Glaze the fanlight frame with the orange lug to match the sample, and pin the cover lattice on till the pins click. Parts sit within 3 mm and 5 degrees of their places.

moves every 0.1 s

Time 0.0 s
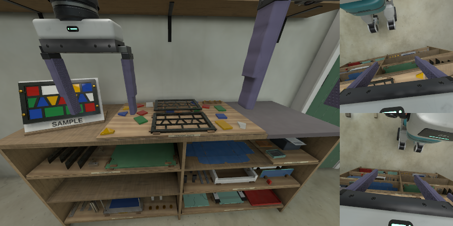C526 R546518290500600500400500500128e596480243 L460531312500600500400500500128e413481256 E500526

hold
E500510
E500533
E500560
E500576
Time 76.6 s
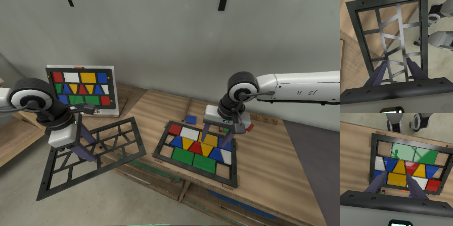C546 R544608313500600500408500539069e612524281 L424607301500600500543500410071e367530252 E500546

R485499541500542500500
R486500541500543500500
R486500542501543500500
R485500542501542500500e471499517
R485501542501542501500
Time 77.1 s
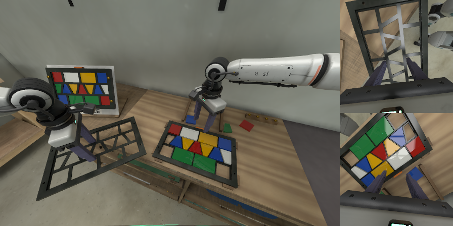C546 R536608335500600499465501594069e596524292 L424606301500600500543500410071e367530252 E500546

R486501542502541500500
R487505538501538500500
R488509532501533500500
R493513522501522500500
R497515512502511500500
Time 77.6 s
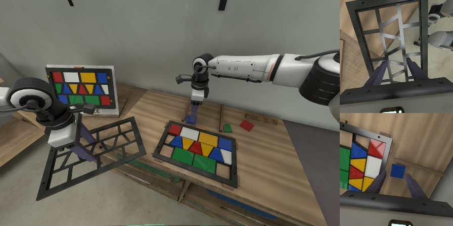C546 R530612352500600499522501597069e581528299 L424606301500600500543500410071e367530252 E500546

R499510505502504500500
R500503501501501500500
hold
hold
R500507500
R500514500
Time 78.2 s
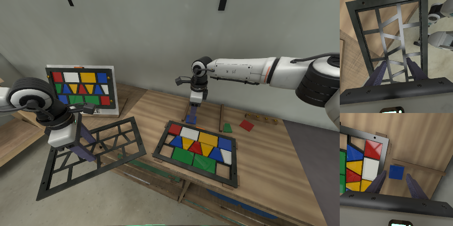C546 R530614353500600500525500597069e580530299 L424606301500600500543500410071e367530252 E500546

R500517500
R500514500
R500509499
hold
hold
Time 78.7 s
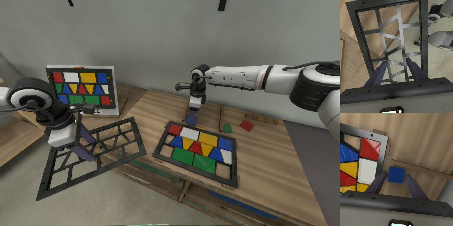C546 R530621353500600500524500597069e579533299 L424606301500600500543500410071e367530252 E500546

R500499500500500500470
hold
hold
R500500500
hold
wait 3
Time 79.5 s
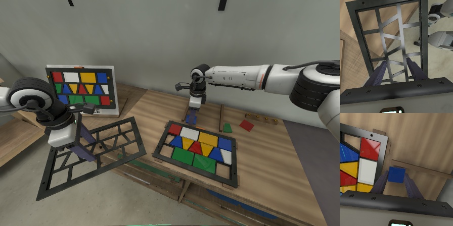C546 R530620353500600500524500597054e579533299 L424606301500600500543500410071e367530252 E500546

R500490500
R499479498
R493472491500501500500
R486473480e504479496
R477481468500502500500e502481497
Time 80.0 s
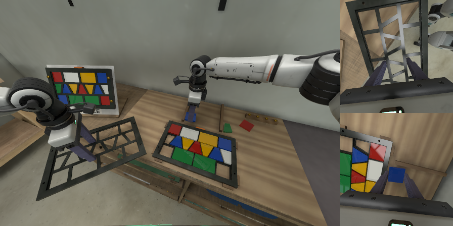C546 R526610348500600501525499597054e580527298 L424607301500600500543500410071e367530252 E500546

R471491458500503500500e499486498
R466497453499503500500e493490500
R465499452499503500500e489491501
R465500452499503501500e485492502
R466501453499503501500
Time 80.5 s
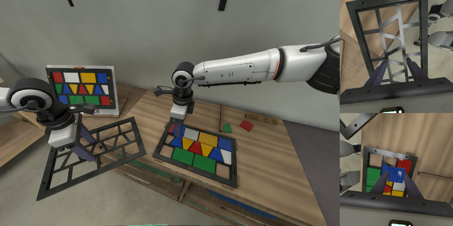C546 R509608324500600501531499595054e576520298 L424607301500600500543500410071e367530252 E500546

R469505457499503500500
R473509463499503500500
R482512475
R490513486
R496509494
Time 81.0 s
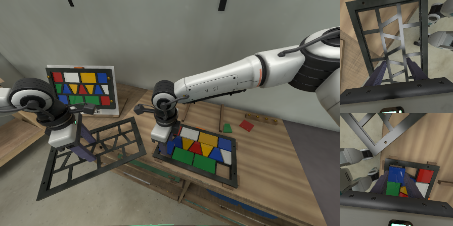C546 R496613307500600500535500594054e567521300 L424607301500600500543500410071e367530252 E500546

hold
hold
hold
hold
R500504501
R501509501
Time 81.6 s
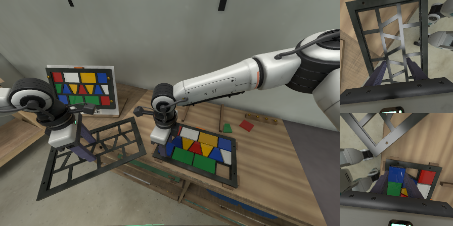C546 R496615307500600500534500594054e567522300 L424607301500600500543500410071e367530252 E500546

R501510500
R500509500500500501512
hold
hold
R500500500
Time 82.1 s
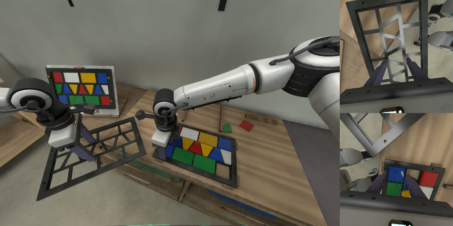C546 R496618307499600500534501594066e567524300 L424607301500600500543500410071e367530252 E500546

hold
hold
R501490500
R503480501500502500504
R516476506500509500500
R532478510500518500500
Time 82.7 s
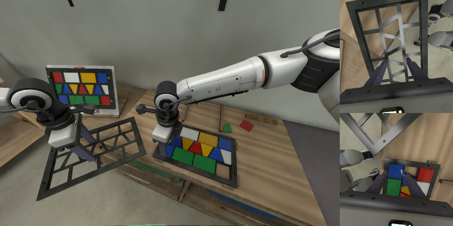C546 R499612308499600500540500592070e571520299 L424607301500600500543500410071e368530252 E500546

R545486515500525500500
R553495517500529500500e543493486
R556500519500531500500e543494483
R556500519500531500500
R557500519499531499500
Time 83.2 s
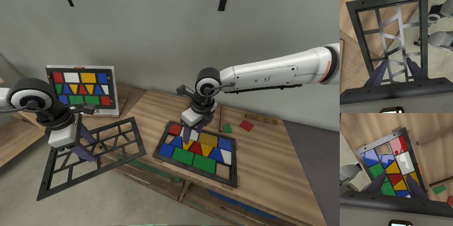C546 R527608317499600501581501558070e594517291 L424607301500600500543500410071e367530252 E500546

R557500519500532499500
R557500519500532499500
R557500518500531499500
R556500519500531499500e524502480
R556500519500531499500e520501481
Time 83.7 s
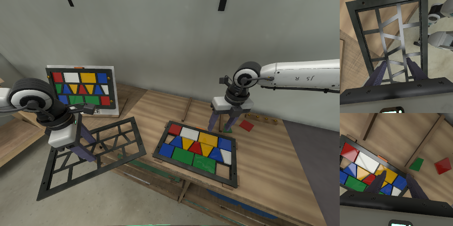C546 R558608328499600500600501501070e612519279 L424607301500600500543500410071e367530252 E500546

R556499519500531500500e517504484
R556500518500531500500e515504485
R557501518500531499500
R555501519500531499500
R550505517500528499500
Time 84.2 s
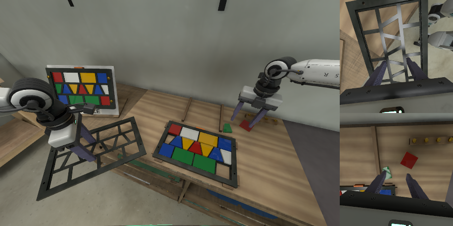C546 R589608338499600500583501445070e619521272 L424607301500600500543500410071e367530252 E500546

R543509514500524499500e504515500
R529513509500516499500
R515514505501508499500
R505509503
R501503501
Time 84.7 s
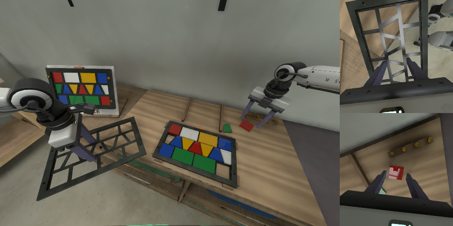C546 R603614342500600500566500425070e620527272 L424607301500600500543500410071e367530252 E500546

R500500500500500500500
hold
hold
R499506500
R498513500
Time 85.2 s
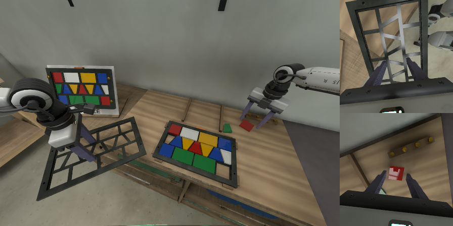C546 R602616342500600500566500425070e620527272 L424607301500600500543500410071e367530252 E500546

R499516500
R499514500
R499508500
hold
R500500500
R500500500500500500470
hold
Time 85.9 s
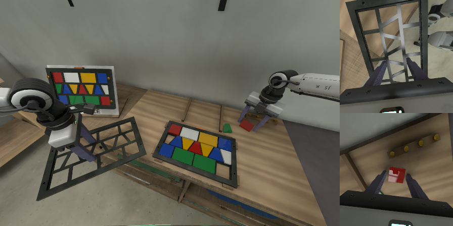C546 R602621343500600500566500425070e620529273 L424607301500600500543500410071e367530252 E500546

hold
hold
hold
hold
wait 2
R500491500
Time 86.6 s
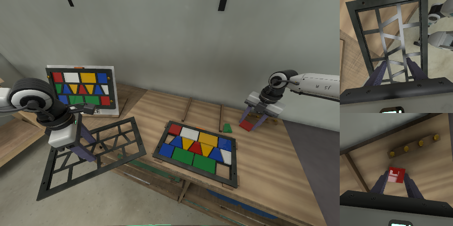C546 R602620342500600500566500425054e620529273 L424607301500600500543500410071e367530252 E500546

R499481499
R494473493500498500500
R487472485500496500500
R478480474500494500500
R471490465499491500500
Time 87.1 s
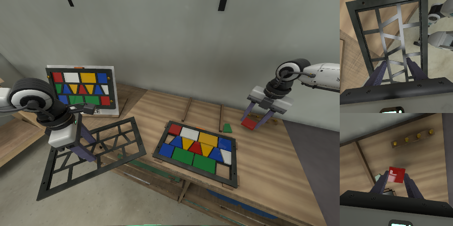C546 R595608334500600501571500430054e623525267 L424607301500600500543500410071e367530252 E500546

R466496460499490500500e509495484
R463499458499490500500e507495487
R463500457499490501500e506498489
R463501457499489501500
R463501458499489501500
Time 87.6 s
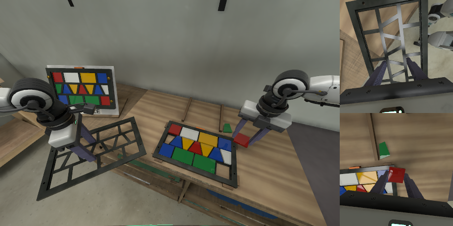C546 R575608311500600501584500446054e627523260 L424607301500600500543500410071e367530252 E500546

R463500458499489500500
R463501458499490500500
R464502460499490501500e493494510
R468506464499491501500e492495513
R474510469499492501500e488497516
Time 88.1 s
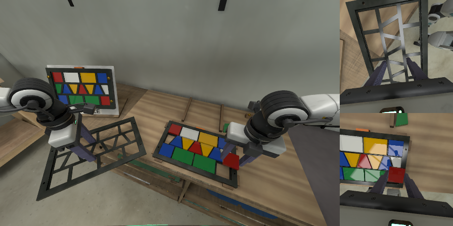C546 R556610290500600501592500462054e624521264 L424607301500600500543500410071e367530252 E500546

R482513479499495501500
R491513489500497500500
R497508496
R499502499
hold
hold
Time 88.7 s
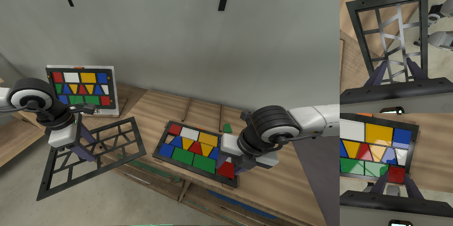C546 R552614286500600501594500466054e621522269 L424607301500600500543500410071e367530252 E500546

R500504501
R500509501
R500510500
R500509500500501501512
R500505500
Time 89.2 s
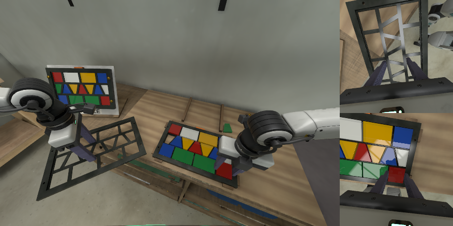C546 R552618286500600500594500465054e621524270 L424607301500600500543500410071e367530252 E500546

R500502500
hold
hold
hold
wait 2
R500490500
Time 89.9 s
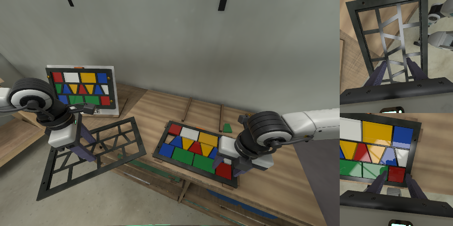C546 R552618286500600500594500465066e621524270 L424607301500600500543500410071e367530252 E500546

R501480503500502500504
R506477514500510500500
R512478528500519500500
R518486541499529500500e501494496
R522495548499535500500e497496502
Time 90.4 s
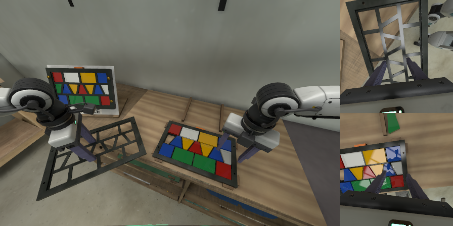C546 R558608300499600500576500435070e623521267 L424607301500600500543500410071e367530252 E500546

R524499552500537499500
R524500552500538499500
R523500553501538500500
R523501552501536500500
R521505547501533499500
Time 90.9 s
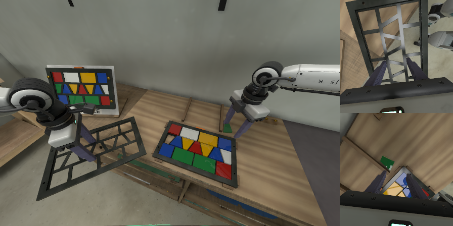C546 R570608326499600499522499403070e619521272 L424607301500600500543500410071e367530252 E500546

R518510540501529499500e486503517
R511514527501519500500e489503513
R506514513501509500500
R502509504501503499500
R501503501
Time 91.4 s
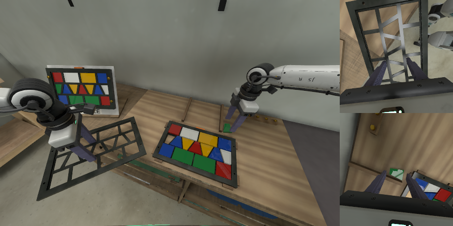C546 R575614339500600500491500400070e614523278 L424607301500600500543500410071e367530252 E500546

hold
hold
R500507500
R500514500
R500516499
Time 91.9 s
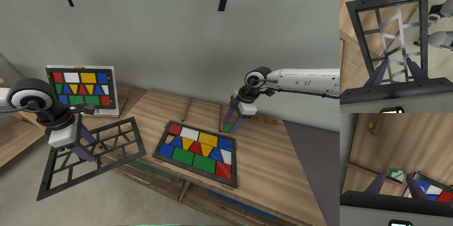C546 R575618339500600500491500400070e614525279 L424607301500600500543500410071e367530252 E500546

R500514499
R500509499
hold
R500500500
R500499500500500500470
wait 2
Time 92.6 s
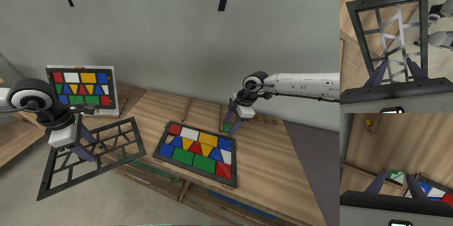C546 R575621338500600500491500400070e613526280 L424607301500600500543500410071e367530252 E500546

hold
hold
hold
hold
hold
R500490500
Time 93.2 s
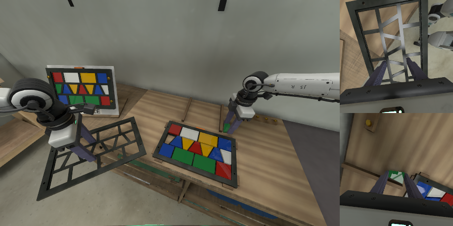C546 R575621338500600500491500400053e613526280 L424607301500600500543500410071e367530252 E500546

R498479499500498500500
R491472498500490500500
R482472496500481500500
R471481494500470500500
R463492492500461500500
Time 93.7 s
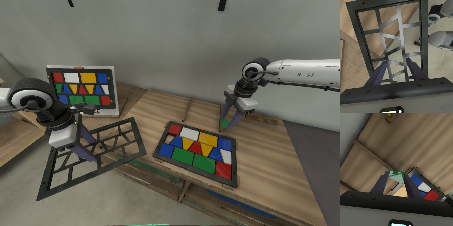C546 R566608336500600500527500404053e612521279 L424607301500600500543500410071e367530252 E500546

R460498491500457500500e484496513
R459499491500456500500
R459499491500455500500
R458500491499455501500
R458500492500456501500
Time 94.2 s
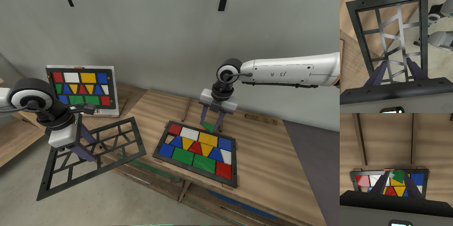C546 R543608331500600500590500457053e602521287 L424607301500600500543500410071e367530252 E500546

R459500491500456501500
R459500491500455500500e475501514
R459500491500455500500e472500514
R458500491500456501500e473501512
R458500491500456501500
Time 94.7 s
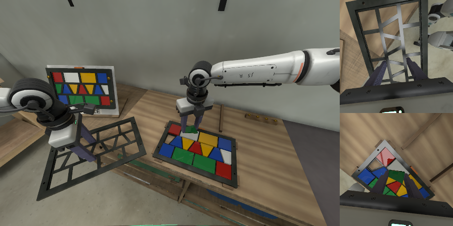C546 R520608327500600500592500539053e588521295 L424607301500600500543500410071e367530252 E500546

R459500491500456500500
R460500491500456500500
R463504492500459501500
R467508493500465501500
R478513495500476500500
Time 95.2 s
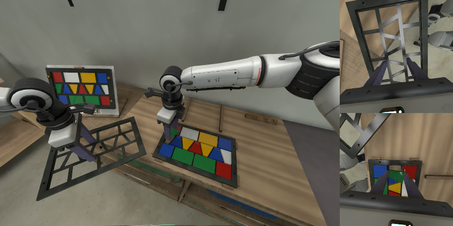C546 R500610322500600500542500591053e571526300 L424607301500600500543500410071e367530252 E500546

R488514498501487500500
R495510499500495501500
hold
hold
hold
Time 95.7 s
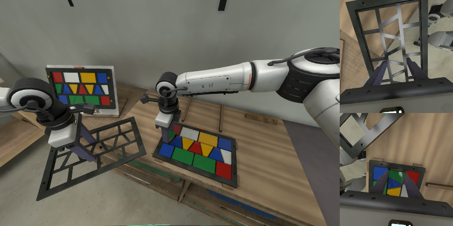C546 R498614322500600500535500594053e568528301 L424607301500600500543500410071e367530252 E500546

R501504500
R501508500
R501510500
R500509500500500500512
R500506500
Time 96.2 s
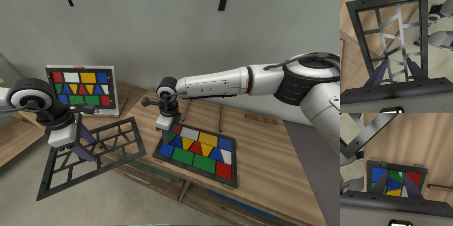C546 R499618322500600500535500594053e568530301 L424607301500600500543500410071e367530252 E500546

hold
hold
hold
hold
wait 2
R500490500 L507499501500502500500
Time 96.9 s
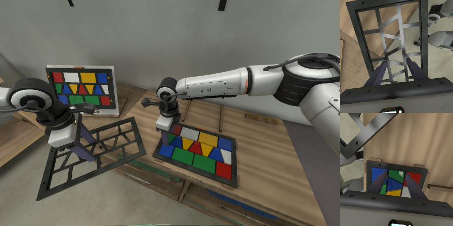C546 R499618322500600500535500594065e568531301 L424607301500600500542500409071e367530252 E500546

R502480500500499500465 L516499502500504500500
R512474503500498500500 L526499503500506500500
R524475508500496500500 L534499504500507499500
R537482512500494500500 L542498505500509499500
R548492515500492500500e537494490 L547498505501511500500e529490540
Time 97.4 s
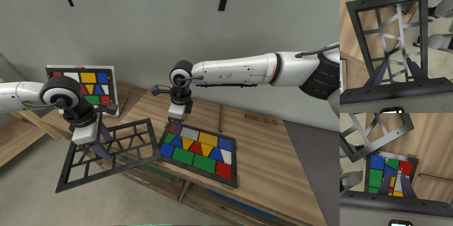C546 R511606326500600500528500596030e578525299 L442607303500600500530500404071e375527266 E500546

R553498517500490500500 L548499506501511500500e534489540
R555500518500490500500 L548499506500511499500
R555500518500490499500 L548499505500511499500
R555500517500490499500 L548498506501511499500
R555500517500491499500 L548498506500511499500
